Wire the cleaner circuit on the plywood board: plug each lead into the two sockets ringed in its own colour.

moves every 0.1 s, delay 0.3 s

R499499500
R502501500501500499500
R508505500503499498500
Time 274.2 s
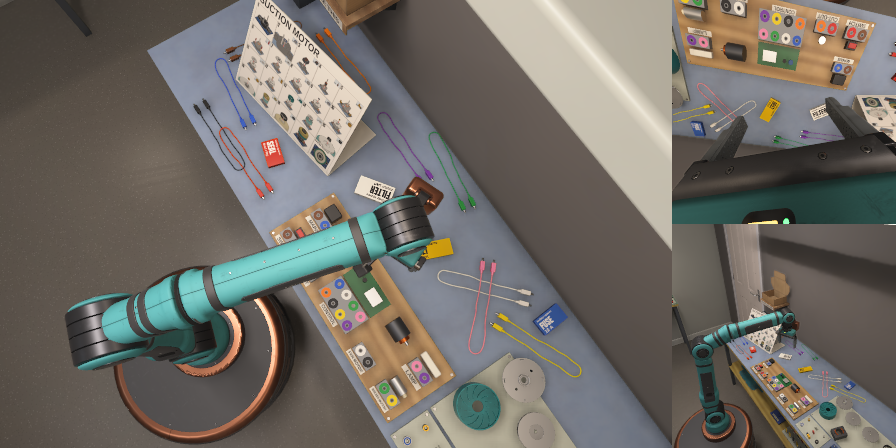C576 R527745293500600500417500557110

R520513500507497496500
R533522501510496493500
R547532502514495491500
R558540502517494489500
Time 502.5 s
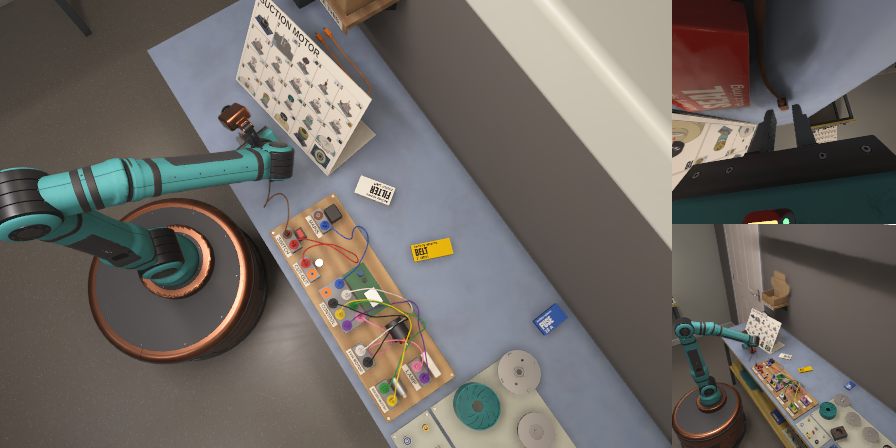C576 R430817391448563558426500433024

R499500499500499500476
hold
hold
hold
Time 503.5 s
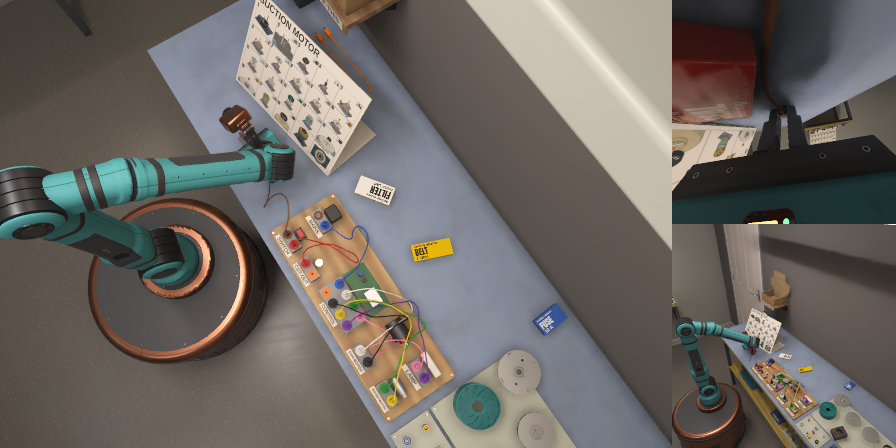C576 R430819391447563557426500432011

R510437484490493490500
R516432477486489485500
R523431470482486480500
R528434465480484476500
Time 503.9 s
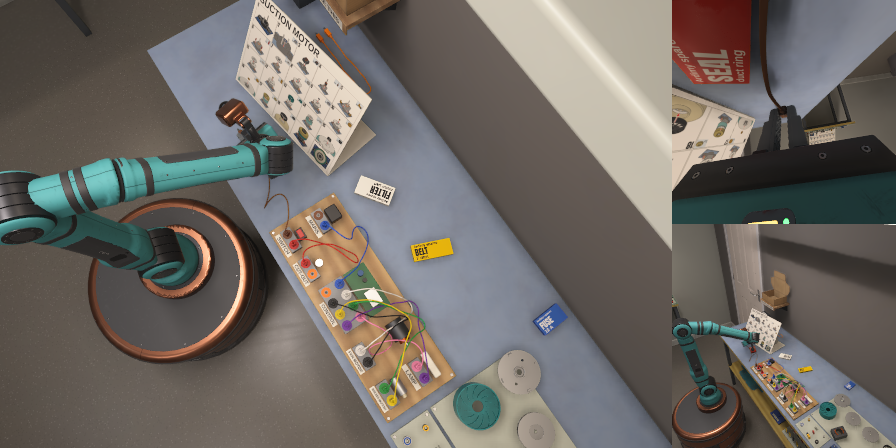C576 R432808389449567554428500431011

R535440461479483473500
R541448459479482470500
R547459456480481467500
R552468454481480465500
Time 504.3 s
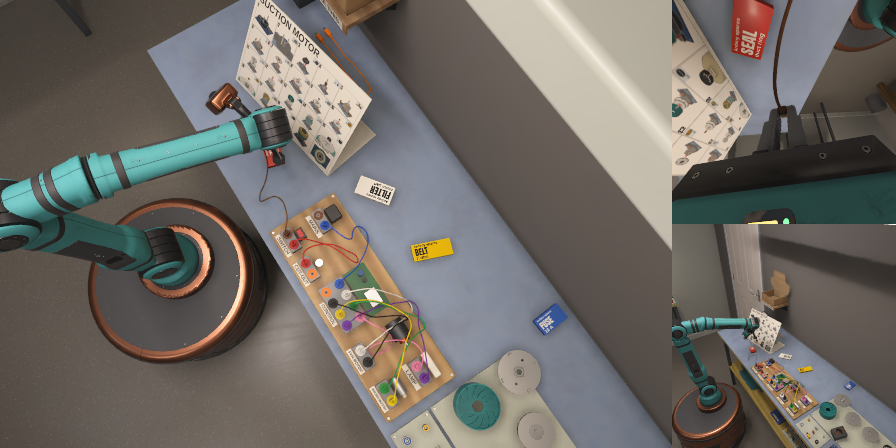C576 R440785379460586531440501420011

R556480451483480463500
R558490449484481463500
R556502446487481463500
R552512444489482464500
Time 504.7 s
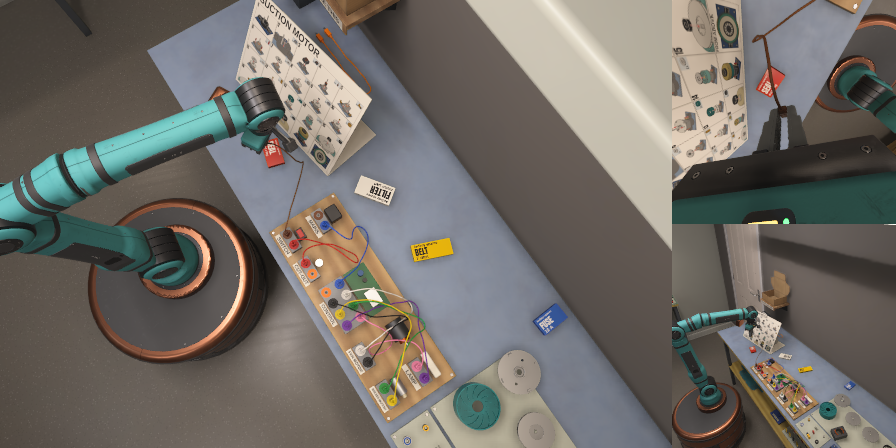C576 R456772365492600505459501409011

R546524443492483466500
R539535446494485469500
R530549454496488474500
R521559464497491480500
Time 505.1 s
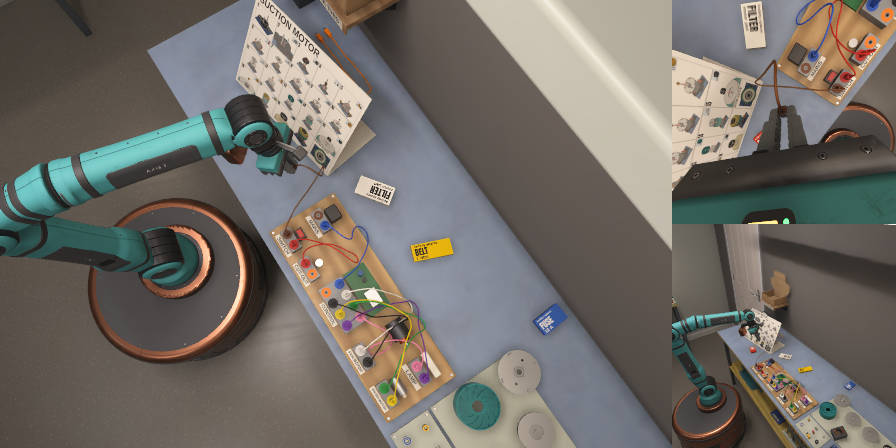C576 R474773347533594494480501402011

R512561477499494488500
R506556486499496493500
R502544493
R500532497
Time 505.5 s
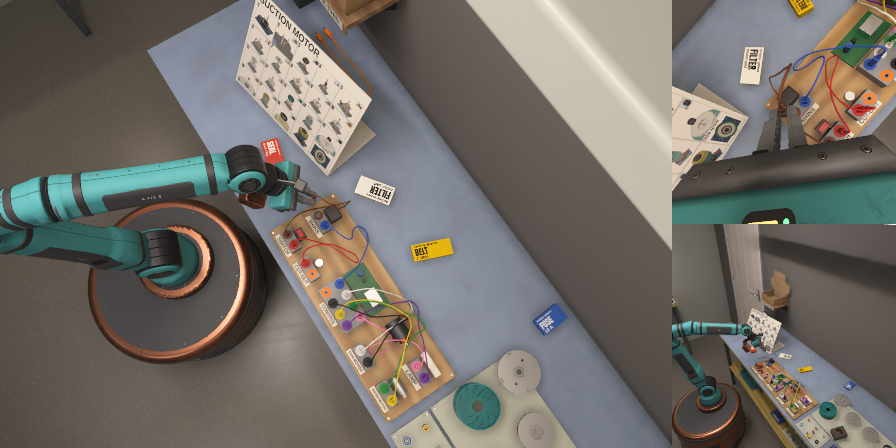C576 R485788333559580496494500400011

R499518499
hold
hold
hold
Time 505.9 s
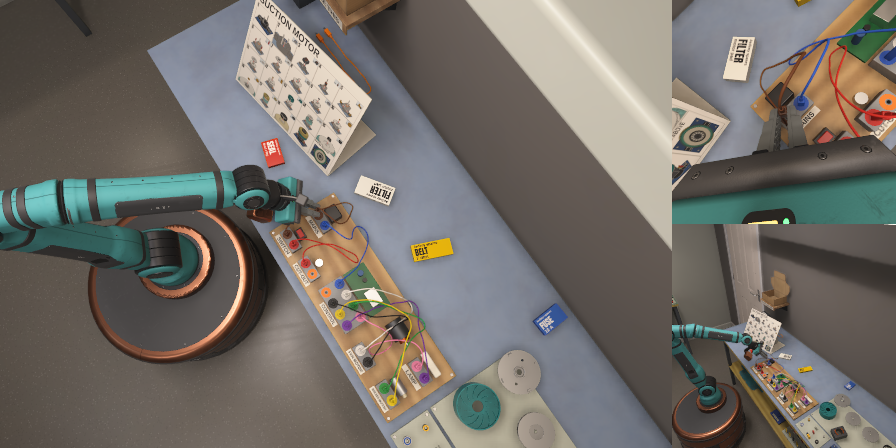C576 R486803330563578497496500400011

hold
R500503499500500499500
R500506499
R500509499
R499508499
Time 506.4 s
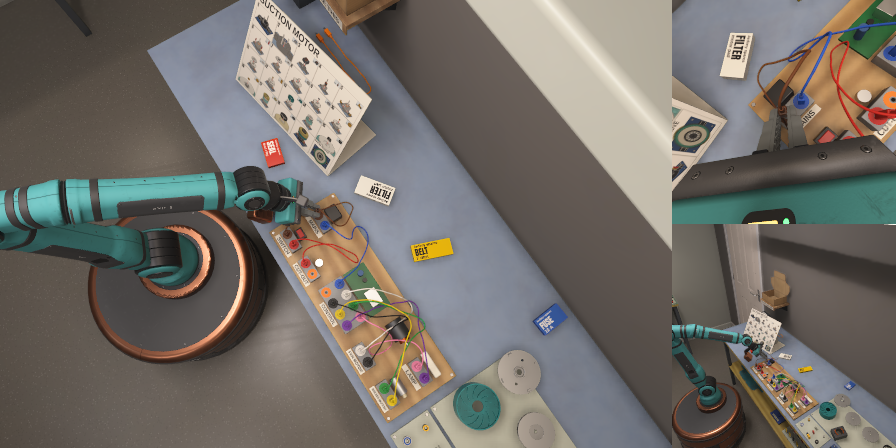C576 R486804330562578497496500400011

R499507499
R499506500
R500507500
R500508500
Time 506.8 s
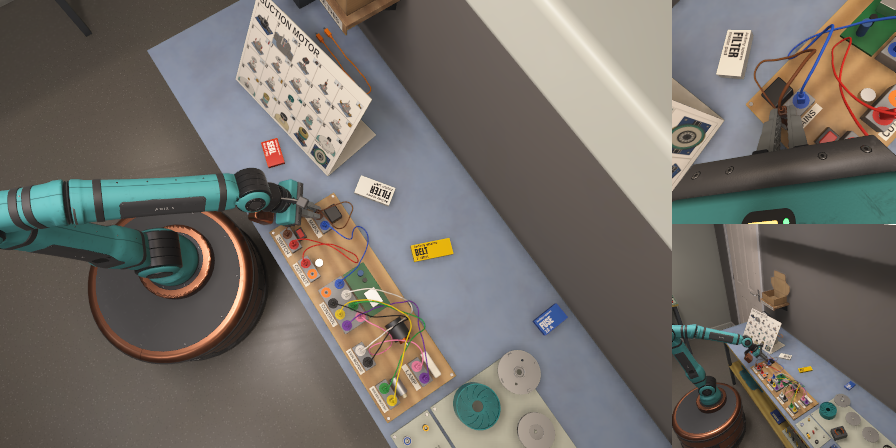C576 R486807330563578497496500400011

R501511499
R501511499
R501510499
R502509499
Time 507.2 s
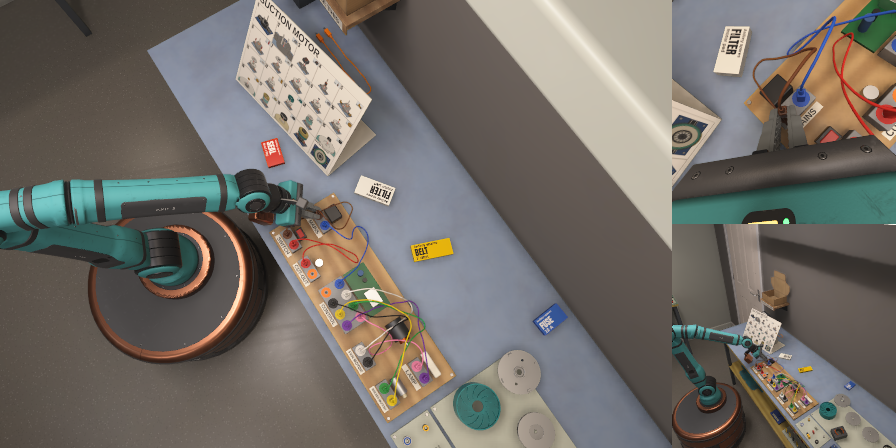C576 R486809330563577497496500400011

hold
hold
R501503500500500501500
R500498500500500500500
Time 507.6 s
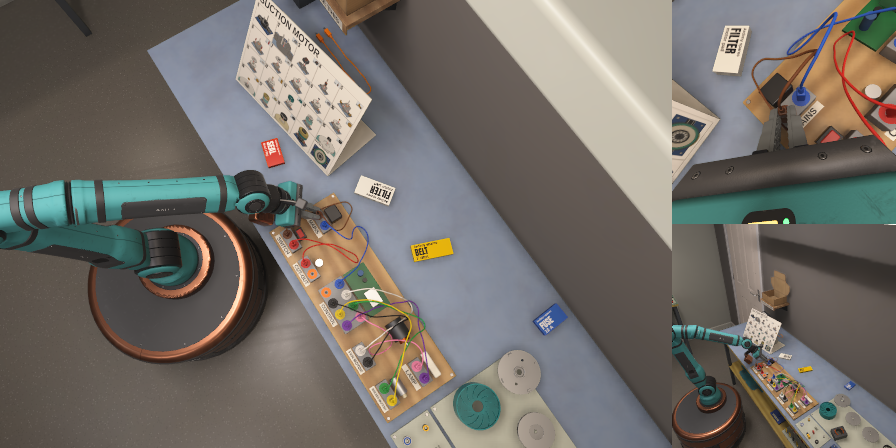C576 R486810330564577497496500400011

hold
R500497500
hold
hold
R499499499500500500500
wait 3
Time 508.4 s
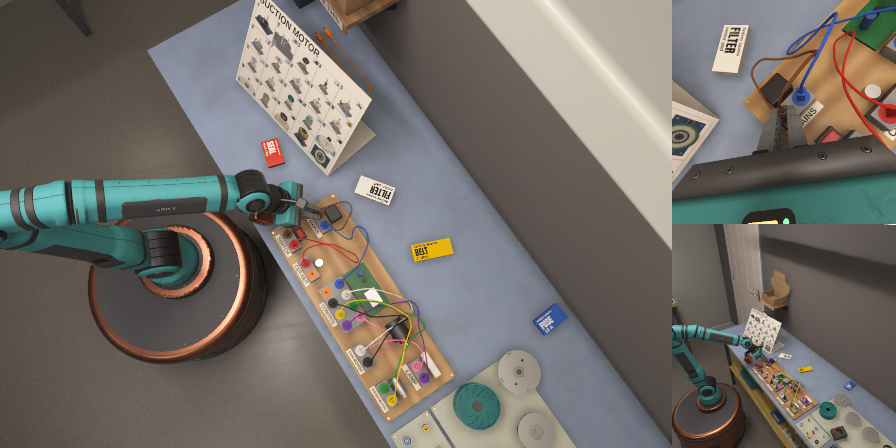C576 R486810330564577497496499400011

R499499500500500500511
hold
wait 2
R498496499
R494489500500500499500
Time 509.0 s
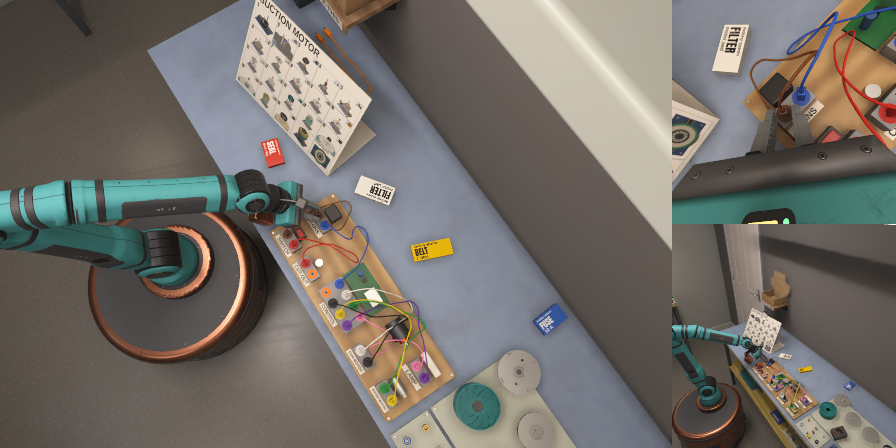C576 R486810330564577497496499400022

R487478500
R478464501501500500500
R473450501501500502500
R474439501501500504500
R484436501500500507500
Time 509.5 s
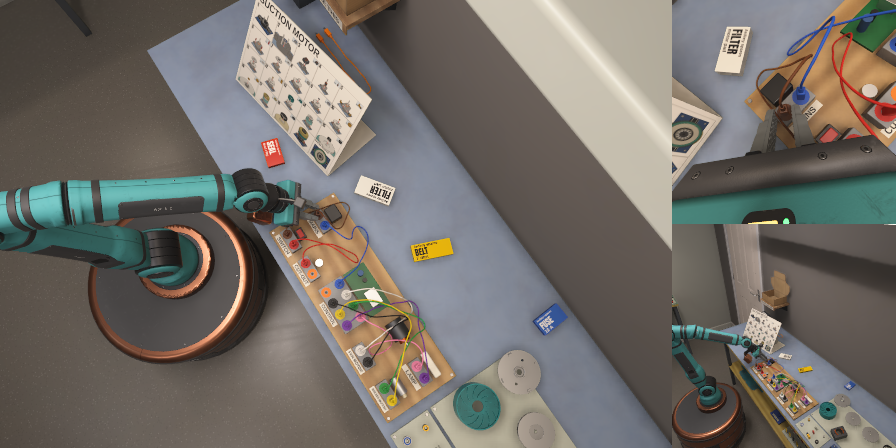C576 R484807330564577497496499400022

R501440500500500512500
R516448499501500516500
R527458498501500518500
R527466498501500516500
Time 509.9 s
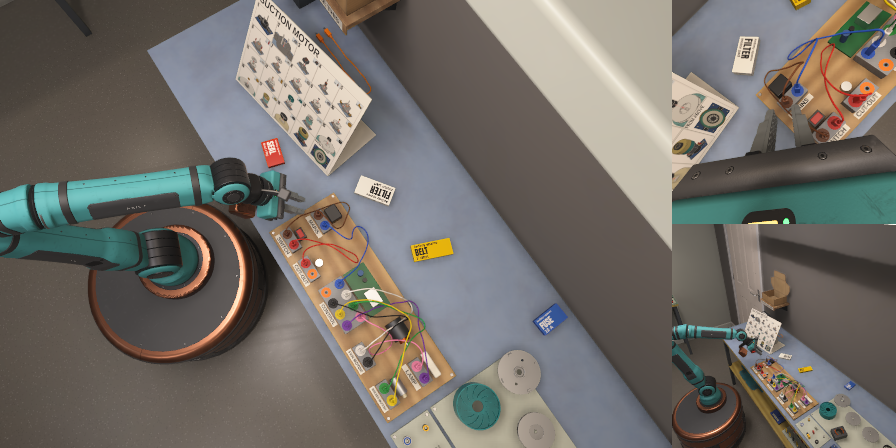C576 R476789331561579498496500400022

R520473498500500511500
R511479498500500506500
hold
R501494499
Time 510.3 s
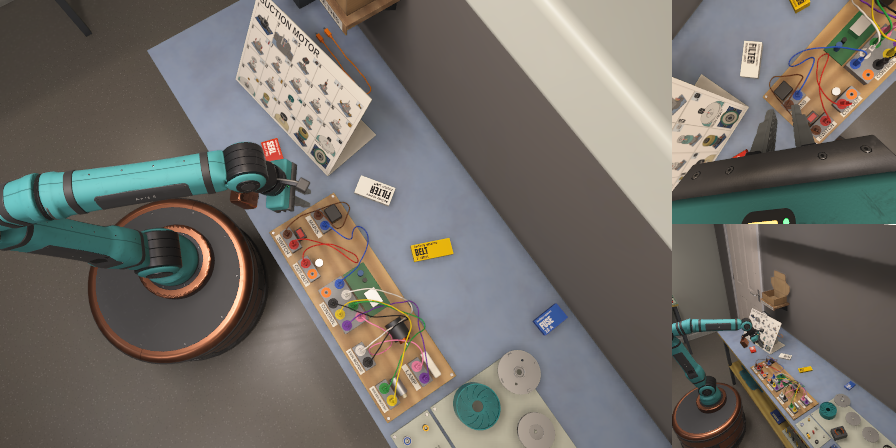C576 R483774331545589498496500400022

hold
hold
R499499500
B500499500
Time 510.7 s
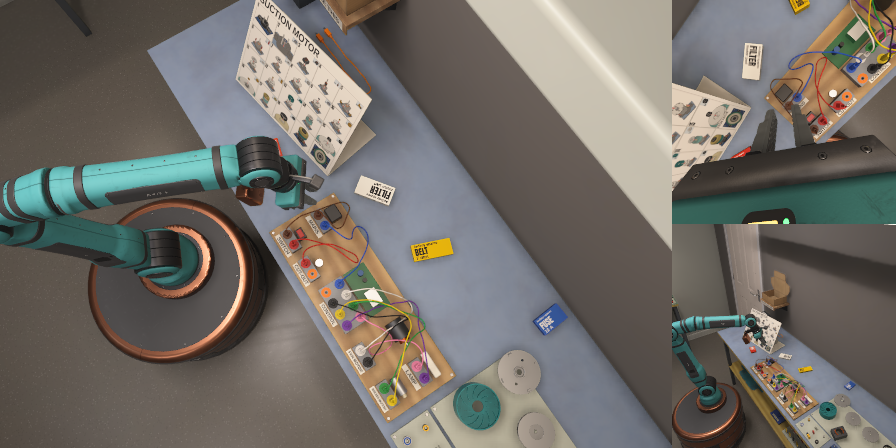C576 R485769330540591498496500400022

B498494500
B495487500
B491479500
B488471500
B485463500
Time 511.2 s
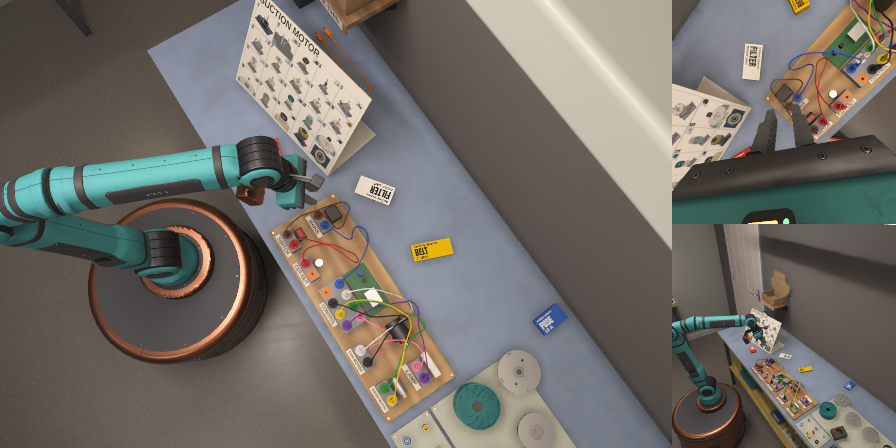C576 R486769330541591498496499400022

B482456500
B479450500
B477445500
B476440500
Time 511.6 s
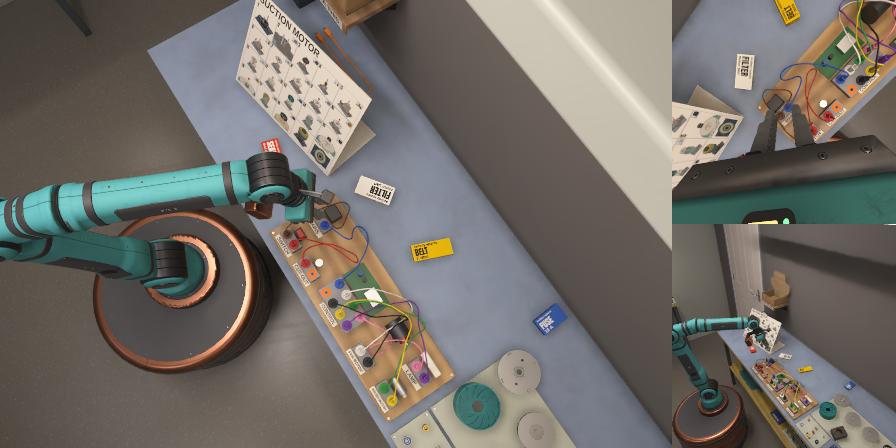C576 R492768320541591498496499400022

B474436500
B472432500
B471430500
B471429500
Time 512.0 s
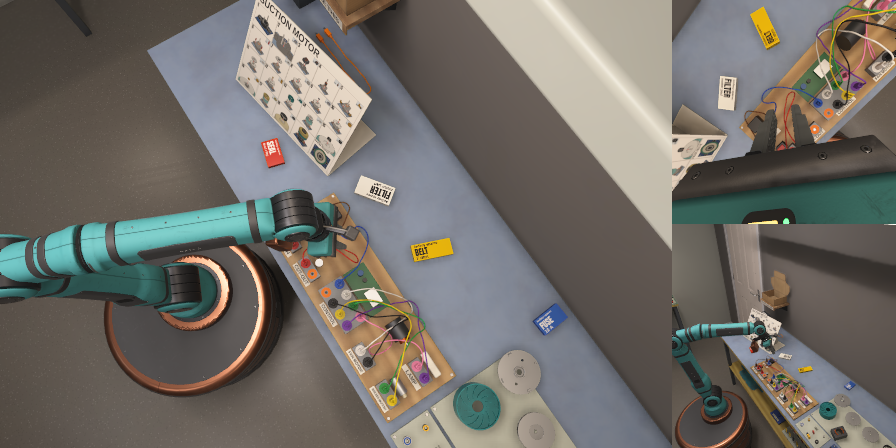C576 R505769301541591498496500400022

B471429500
B471429501
B472431501
B473433500
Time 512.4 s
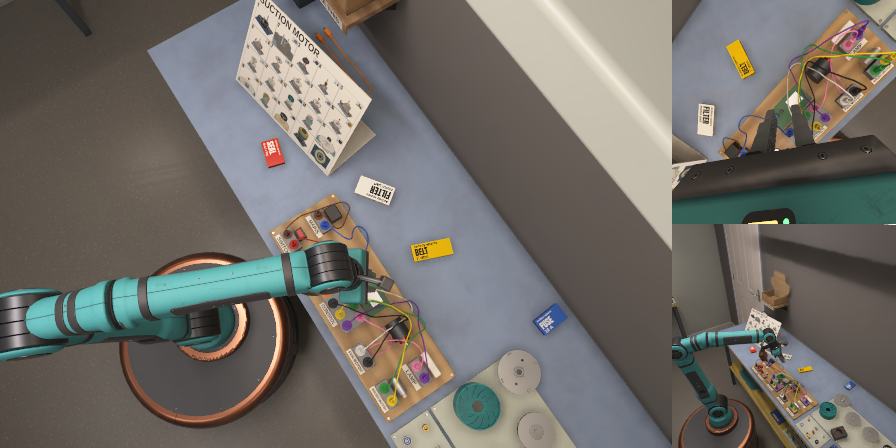C576 R522769276541591498496500400022

B474437500
B475440500
B478446500
B480451500
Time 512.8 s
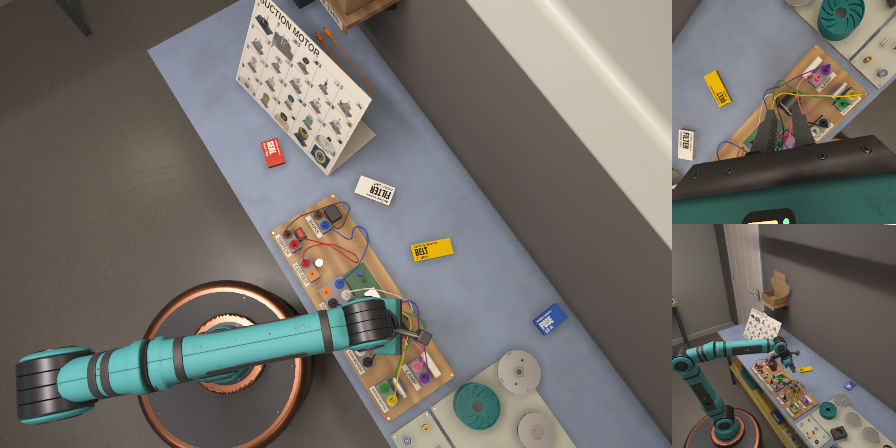C576 R538769251540591498496500400022

B483458500
B486465500
B489473500
B492481500
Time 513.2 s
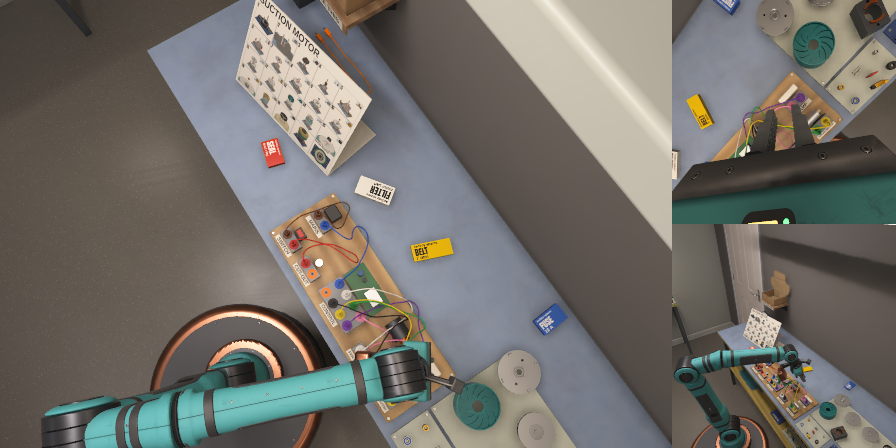C576 R552769231540591498496500400022

B495488500
hold
hold
hold
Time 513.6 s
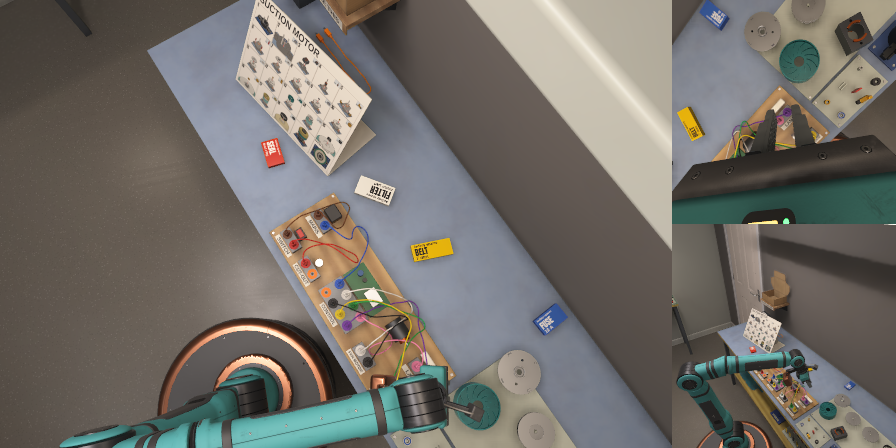C576 R559769220540591498496500400022

hold
hold
R500499507500501501500
R501499516500502502500
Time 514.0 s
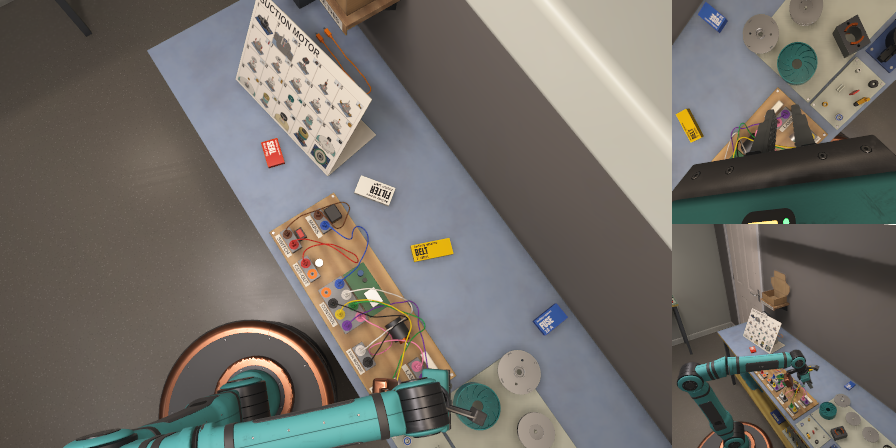C576 R559769219541591498496500400022

R503500532501504504500
R505501546501506506500
R507503563501509509500
R508503574501511511500
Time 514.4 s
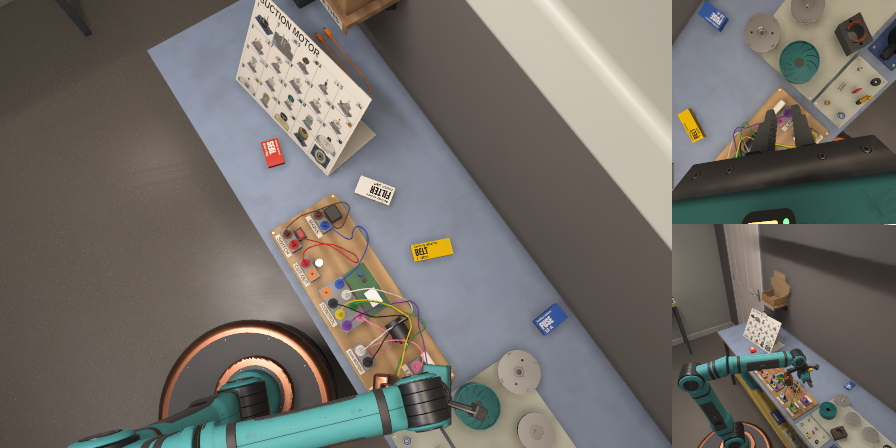C576 R560769222539592497495499400022

R508504582502512512500
R508505585503512512500
R507506586504512513500
R506507586505512513500
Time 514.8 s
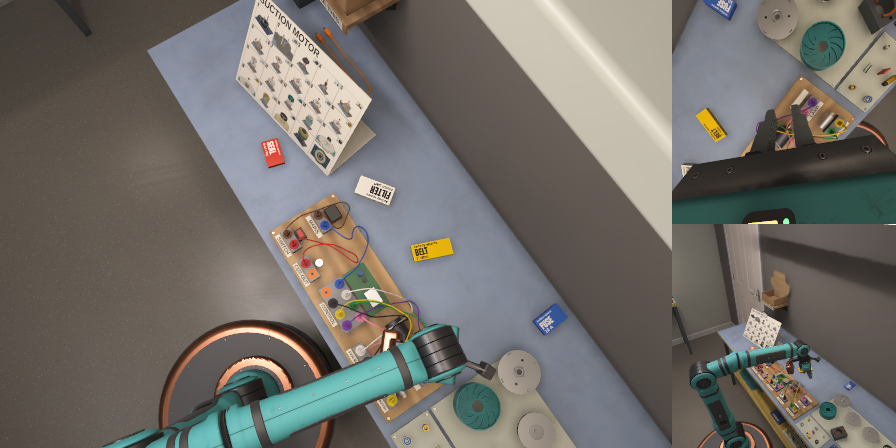C576 R562770243529595495484499401022

R505508586505513513500
R504509586505513513500
R503511586506513513500
R501512587507513513500
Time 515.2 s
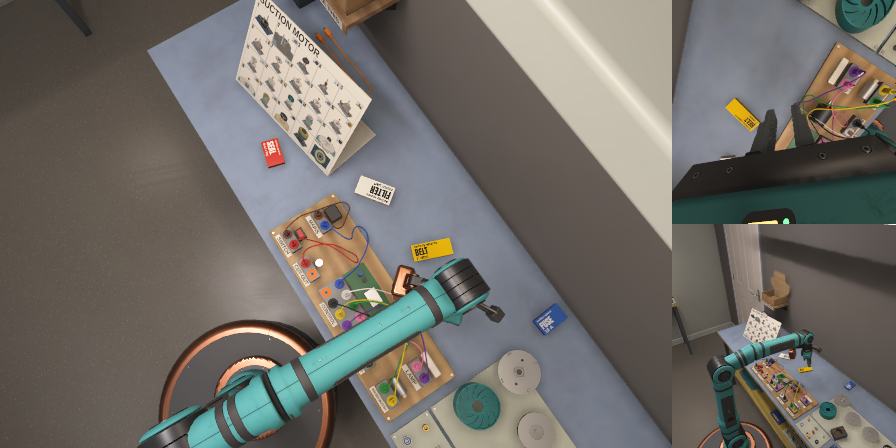C576 R565772272514599495470499405022

R499512587508513513500
R497512587508513513500
R495513586508513512500
R492514586509513512500
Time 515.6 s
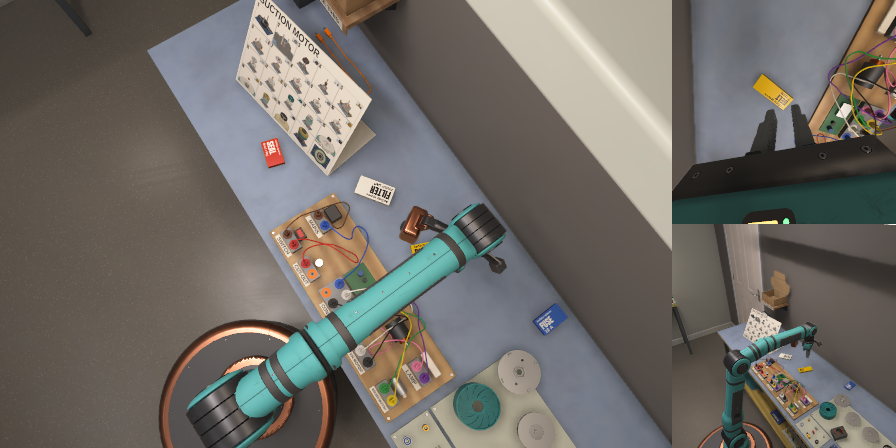C576 R566776301499600500456499410022

R488515586510513512500
R486516585510513512500
R483517584511513512500
R480518584511513511500
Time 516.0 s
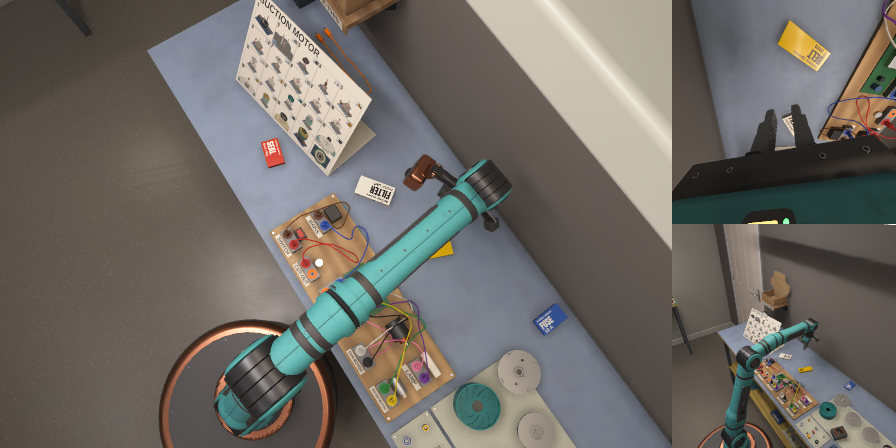C576 R564781330485598509443499418022

R477518583512512511500
R473518582512511511500
R471518580513511511500
R469518580513510510500
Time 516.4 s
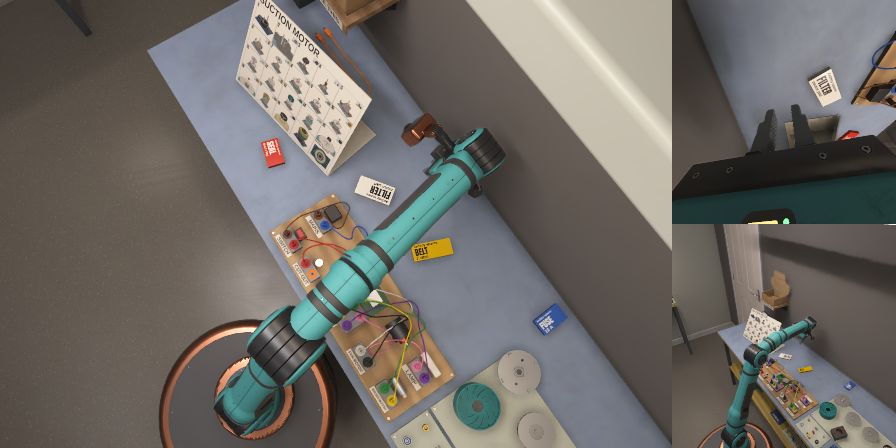C576 R558787358475594523431499428022

R467518579514509510500
R465518578514508510500
R464517577515507510500
R463516576515505510500
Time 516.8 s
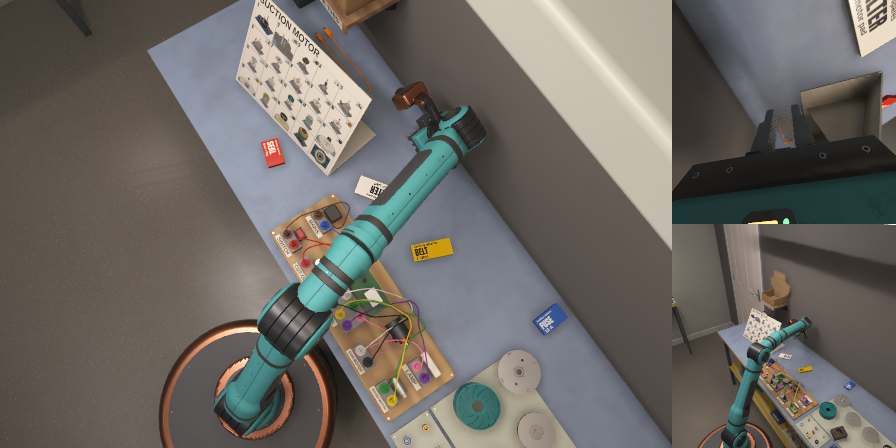C576 R548794385467586538423499436022

R463515575515504510500
R464514571514503509500
R468512562512502507500
R473509551509501505500
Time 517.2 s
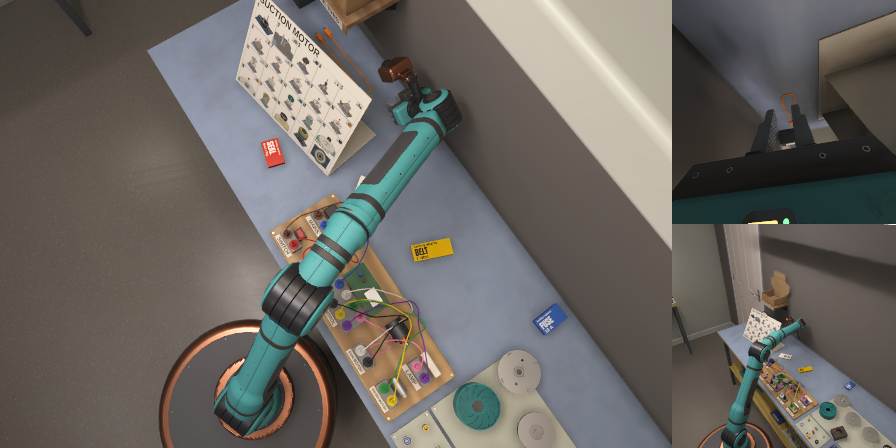C576 R536800411461575553419499442022

R480506537506500503500
R486504525
R492501513
hold
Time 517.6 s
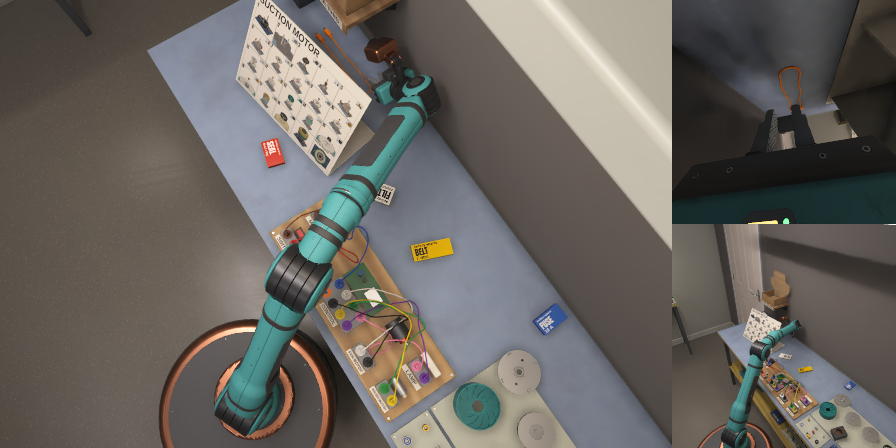C576 R525805432456565562418499443022

R499499501
hold
hold
R500499499
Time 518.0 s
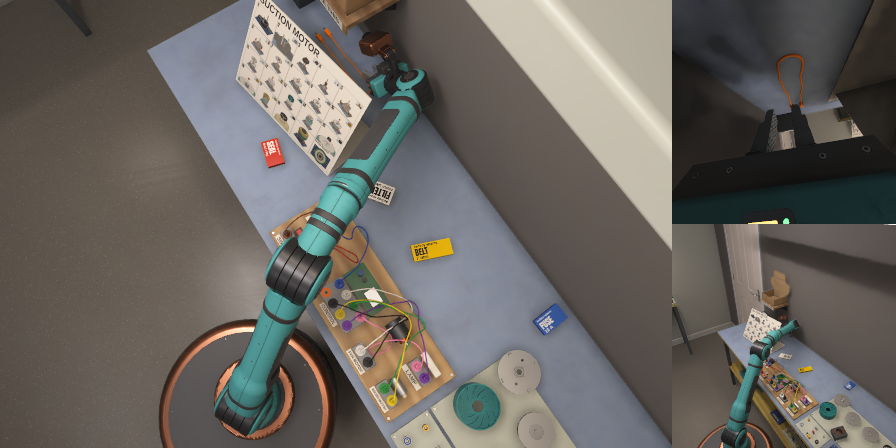C576 R522806437456563564418500443022

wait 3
R500508498
R499517498
R498526498
R497528498
R497524498
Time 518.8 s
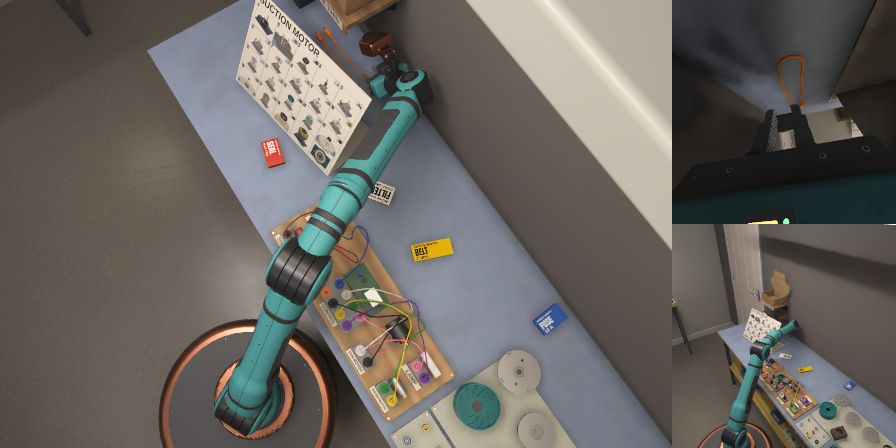C576 R522807437456563564418500443022

R498519498
R500512499
R500507499
hold
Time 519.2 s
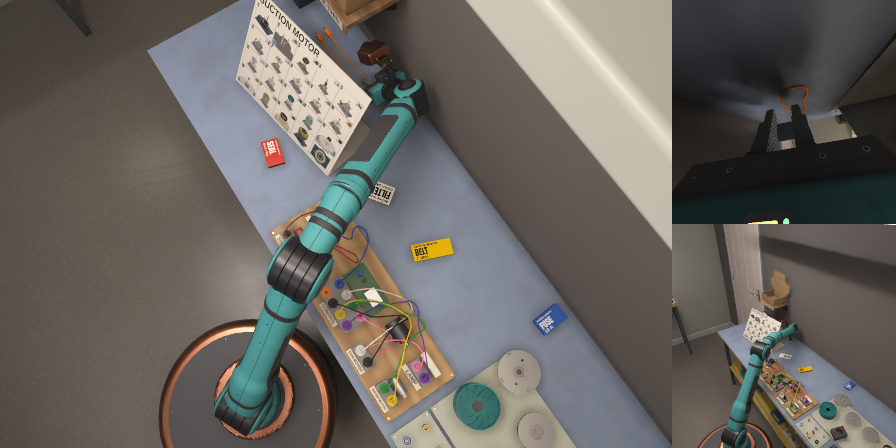C576 R522816437456563564418500443022

hold
hold
R500499499500500500478
hold
hold
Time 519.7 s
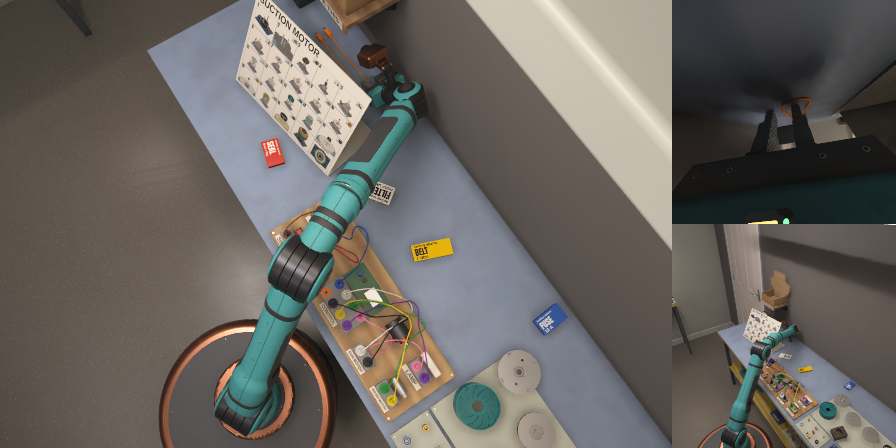C576 R522819437456563564418500443022

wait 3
R502496495
R505492489
R512489478
R519487468
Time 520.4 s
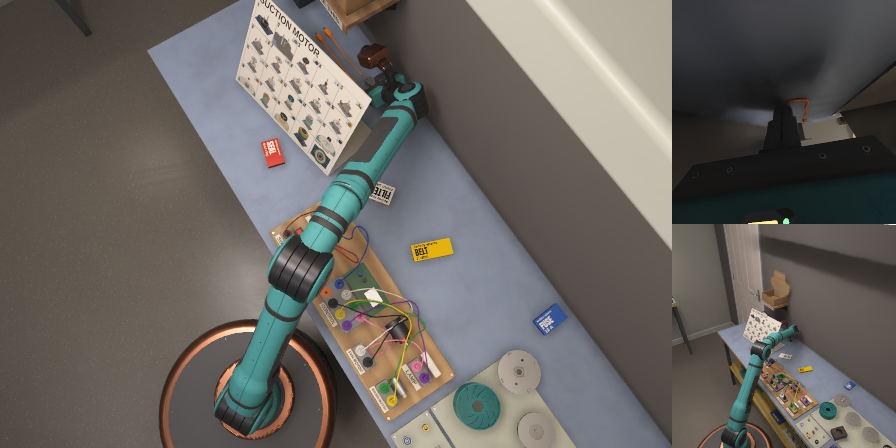C576 R522819437456563564418500443001

R526491458
R532495450
R534497445
R536498442
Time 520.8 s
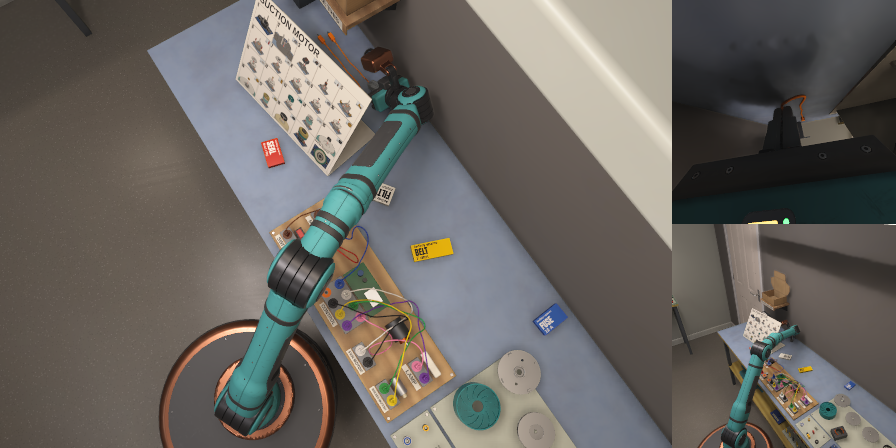C576 R525817431456563564418500443001

R536498442
R536498442
R536498442500500500500
R535499441
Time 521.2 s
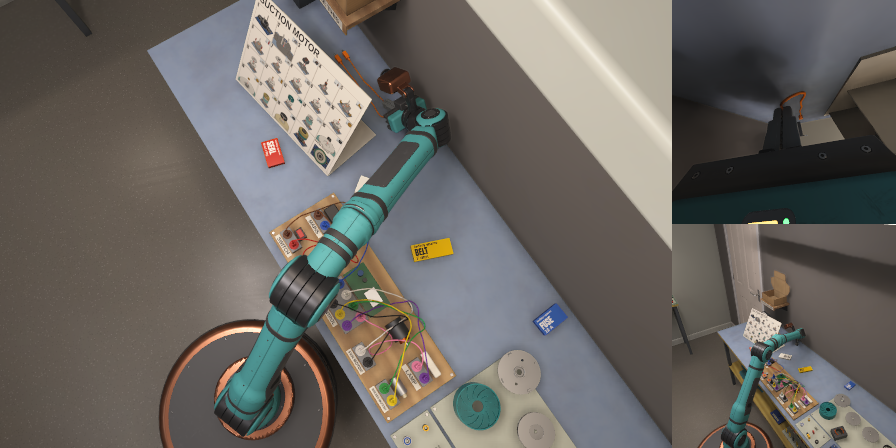C576 R536816414456563564418500443001

R535499442
R535498442
R535498442
R535498442
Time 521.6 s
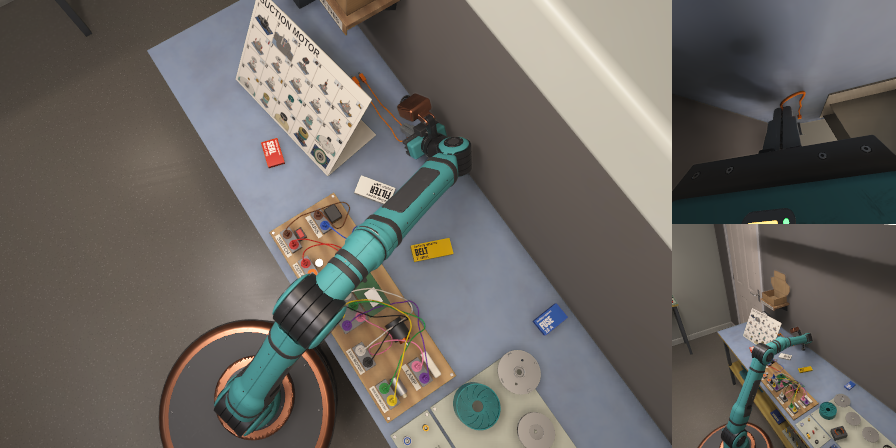C576 R549815394456563564417500444001

R535498442
R535499443
R535499444
R533500447
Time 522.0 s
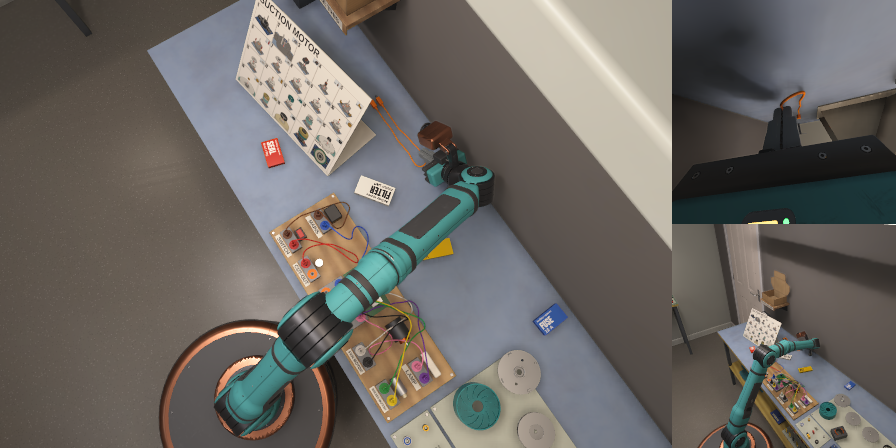C576 R561815375456562564418500443001

R528502453
R523505461
R516508472
R510508482499500500521
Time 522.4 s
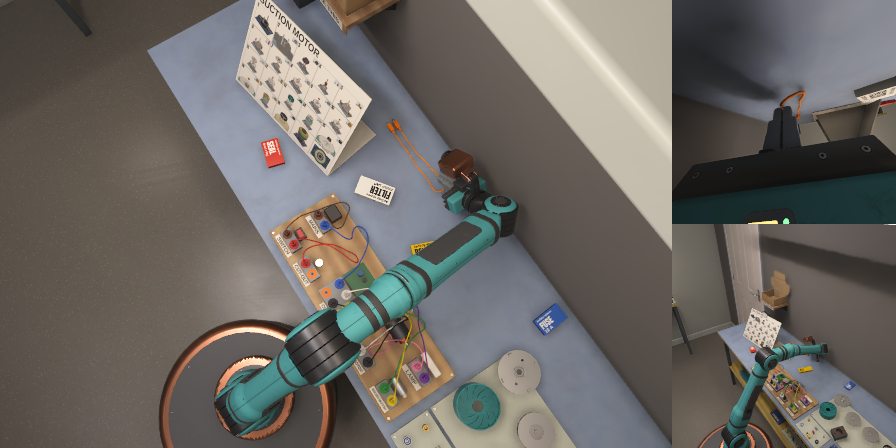C576 R574815356456563564418500443001

R504506491
hold
hold
hold
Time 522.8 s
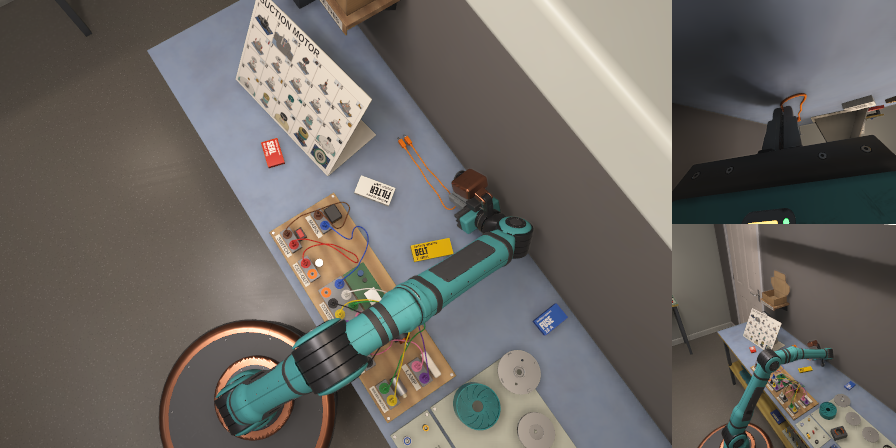C576 R581818345456563564418500443012

hold
hold
hold
R498498501
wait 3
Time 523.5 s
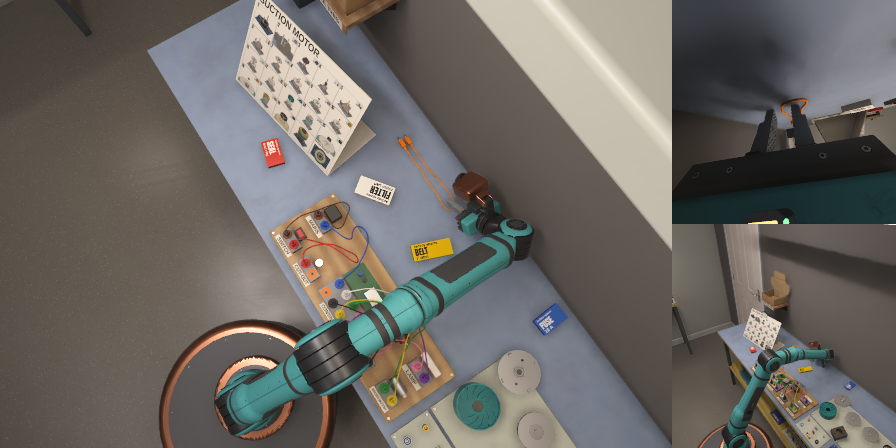C576 R581819344456563564418499443022

hold
R498490500
R496481502
R490469509501501500500
R481464520500502500500
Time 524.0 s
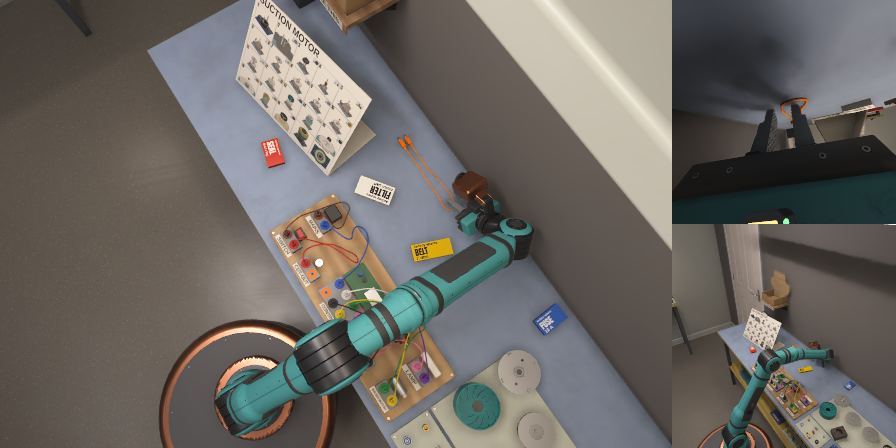C576 R581819344456563564418499443022

R468464536500503500500
R456467550500503499500
R448473561
R446477567501502500500
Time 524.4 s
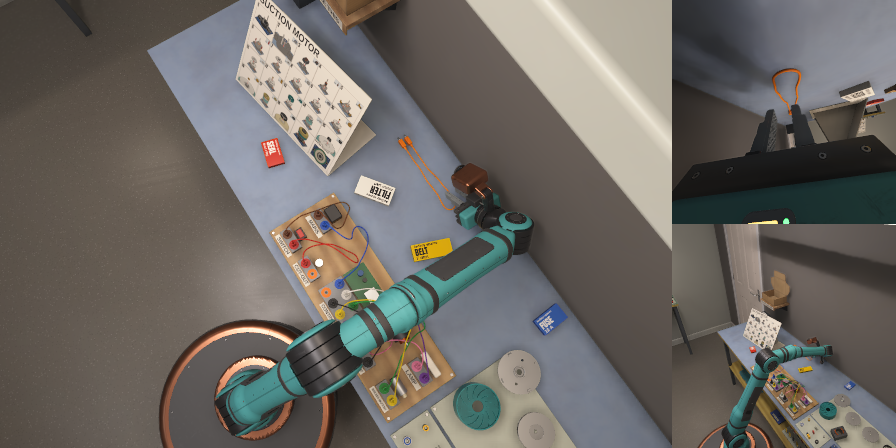C576 R577809348456563565417499445022

R448482566501502500500
R453489560501502500503
R461499548500501500500
R471508536
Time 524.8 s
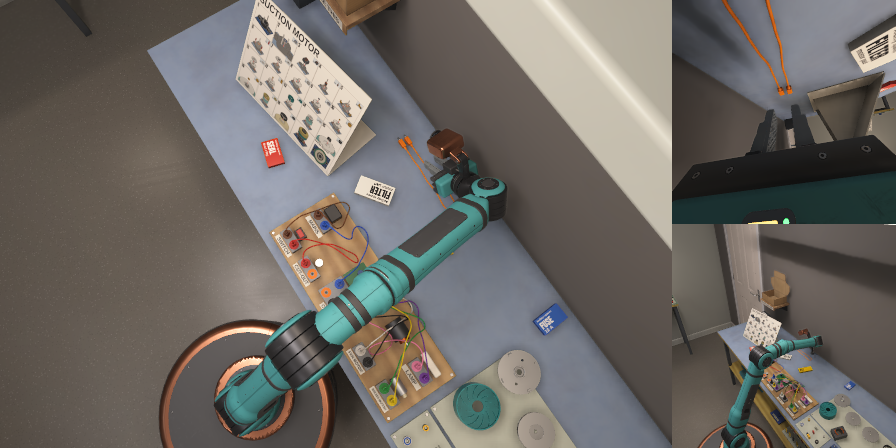C576 R561801368458563566415500447022

R482516522
R491518512
R496512504
hold
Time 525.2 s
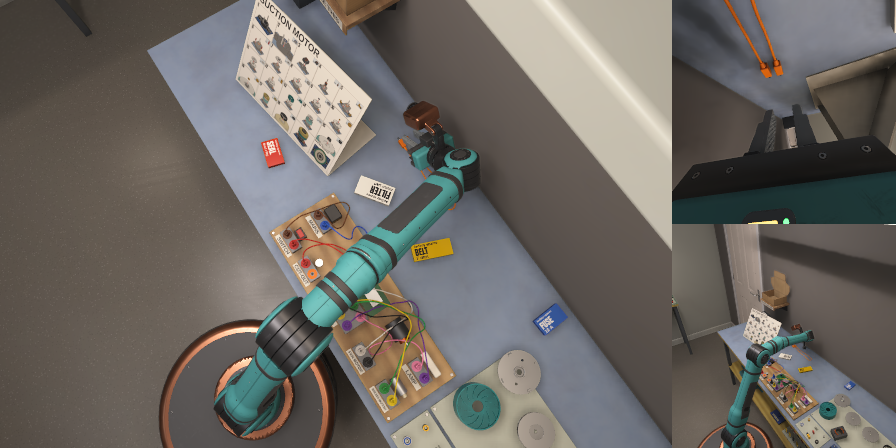C576 R548801384459563566415500448025

hold
R499499499
hold
hold
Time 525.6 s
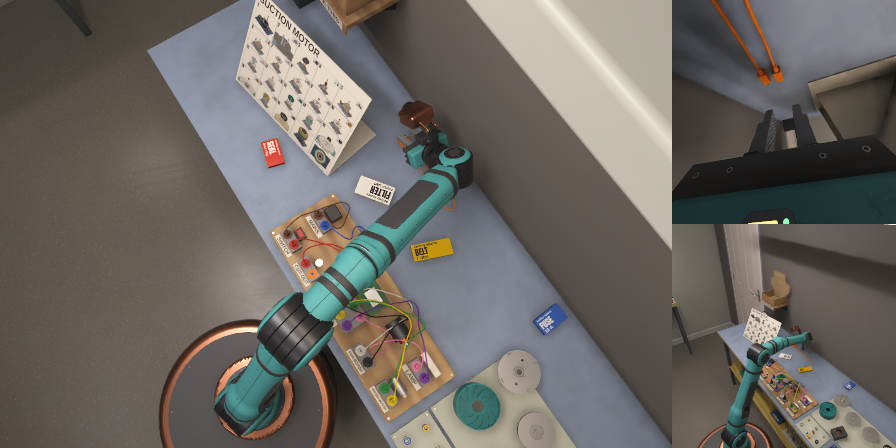C576 R547805386459563566415500448025

hold
hold
R500499499
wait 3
R499502497
R499505495
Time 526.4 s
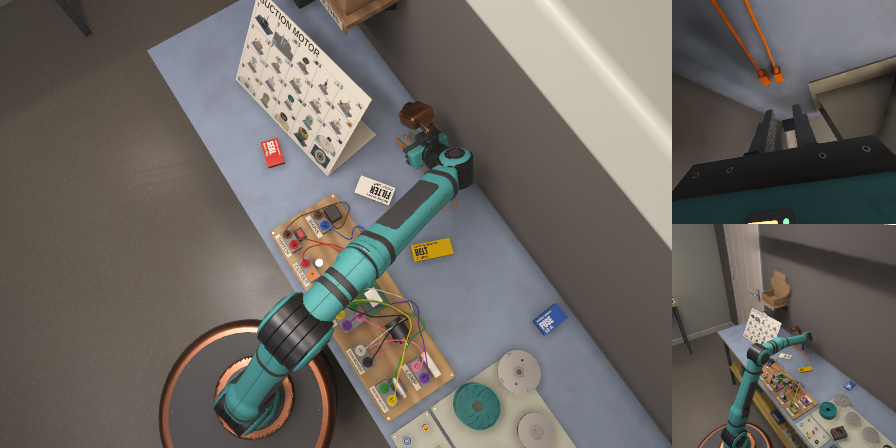C576 R547805386459563566415500448025

R500510491
R501513489501499500500
R502516487
R501518488500499500500
R501518491
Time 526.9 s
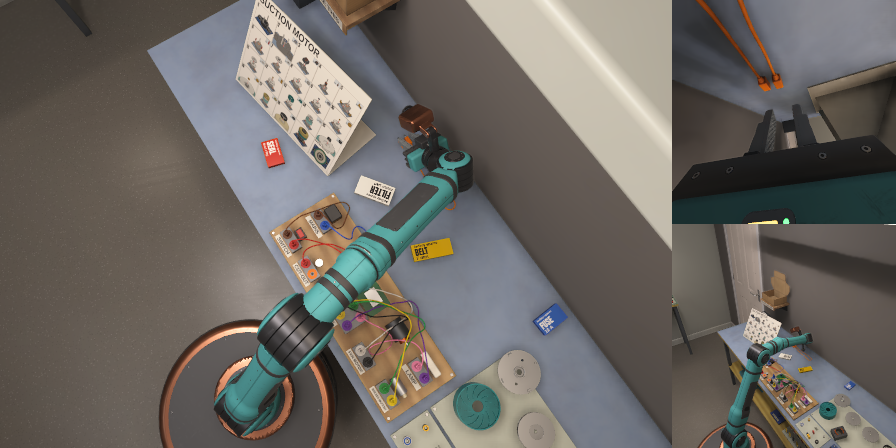C576 R547808385459563566415500448025

R500517495
R499515498
R499512499
R499507500
